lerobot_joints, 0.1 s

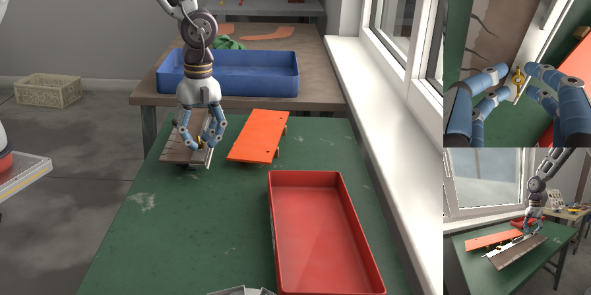R joints 58 27 117 0 35 -10, 561 -407 74, 0 0 -100, 67 -75 0, 20, tips 18 -19 146, 18 17 146, -18 20 146, -18 -18 146. Torso joints 350. Base. Camera -380 -846 532, 84 35 -42, 38 -92 0
{"j1.pos": 57.6, "j2.pos": 27.4, "j3.pos": 117.1, "j4.pos": 0.3, "j5.pos": 35.2, "j6.pos": -9.6, "grip.pos": 16, "thumb_x.pos": 18.4, "thumb_y.pos": -18.7, "thumb_z.pos": 146.3, "index_x.pos": 18.4, "index_y.pos": 17.3, "index_z.pos": 145.9, "middle_x.pos": -18.4, "middle_y.pos": 19.9, "middle_z.pos": 146.2, "ring_x.pos": -18.4, "ring_y.pos": -17.6, "ring_z.pos": 146.0, "t1.pos": 350.0, "forward.pos": 0.0, "left.pos": 0.0, "turn_left.pos": 0.0}

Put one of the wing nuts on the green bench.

{"j1.pos": 57.7, "j2.pos": 27.7, "j3.pos": 117.1, "j4.pos": 0.3, "j5.pos": 35.0, "j6.pos": -9.2, "grip.pos": 12, "thumb_x.pos": 18.4, "thumb_y.pos": -15.4, "thumb_z.pos": 146.9, "index_x.pos": 18.4, "index_y.pos": 14.6, "index_z.pos": 146.5, "middle_x.pos": -18.4, "middle_y.pos": 16.6, "middle_z.pos": 146.8, "ring_x.pos": -18.4, "ring_y.pos": -14.4, "ring_z.pos": 146.6, "t1.pos": 350.0, "forward.pos": -0.1, "left.pos": -0.1, "turn_left.pos": 0.0}
